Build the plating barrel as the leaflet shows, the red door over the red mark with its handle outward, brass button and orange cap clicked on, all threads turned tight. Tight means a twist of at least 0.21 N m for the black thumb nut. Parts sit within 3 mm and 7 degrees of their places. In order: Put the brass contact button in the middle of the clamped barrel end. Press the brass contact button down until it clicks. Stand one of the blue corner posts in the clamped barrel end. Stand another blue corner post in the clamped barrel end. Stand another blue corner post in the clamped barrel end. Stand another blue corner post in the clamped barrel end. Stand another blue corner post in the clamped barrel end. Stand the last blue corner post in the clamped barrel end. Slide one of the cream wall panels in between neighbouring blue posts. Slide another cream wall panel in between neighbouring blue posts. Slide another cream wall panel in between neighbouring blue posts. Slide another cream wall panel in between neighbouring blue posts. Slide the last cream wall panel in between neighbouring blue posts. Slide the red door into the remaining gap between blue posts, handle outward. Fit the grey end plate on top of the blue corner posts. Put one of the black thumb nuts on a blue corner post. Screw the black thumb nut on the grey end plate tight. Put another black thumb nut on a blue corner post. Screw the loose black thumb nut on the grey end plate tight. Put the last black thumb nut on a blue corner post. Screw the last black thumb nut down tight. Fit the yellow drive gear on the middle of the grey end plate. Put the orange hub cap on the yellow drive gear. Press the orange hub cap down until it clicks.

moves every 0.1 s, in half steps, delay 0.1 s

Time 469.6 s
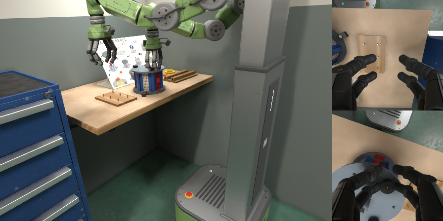C523 R481562529499600500463500407017t518484647i518517647m482519646r482480645e556520535 L430544489500600501437501422039t518527646i518472646m482472647r482528647e501502467

hold
R503496500
R503496500498502501500
R502496496498518501500
R501496494500538500500
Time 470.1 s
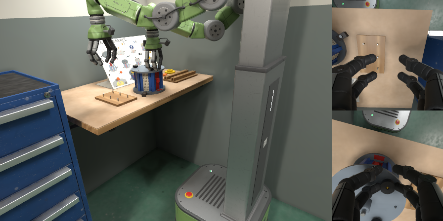C523 R481562529500600500460500408017t518484647i518517647m482519646r482480645e556520535 L430544489500600501437501422039t518527646i518472646m482472647r482528647e501502467

R497496493500564500500
R492496491500582500500
R490496490498592501500
R489496493500592503500
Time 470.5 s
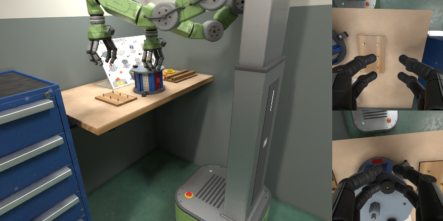C523 R480562528501600500427500432017t518484647i518517647m482519646r482480645e554521535 L430544488500600501437501422039t518527646i518472646m482472647r482528647e501502467

R491496495501576502500
R495498497500556500500
R499496498500530500500
R502496499500512500500
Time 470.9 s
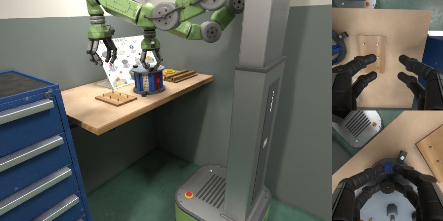C523 R478562526500600500402500479017t518484647i518517647m482519646r482480645e551522534 L430544489500600501437501422039t518527646i518472646m482472647r482528647e501502467

hold
hold
R500498500501524502500
R496498501501544502500
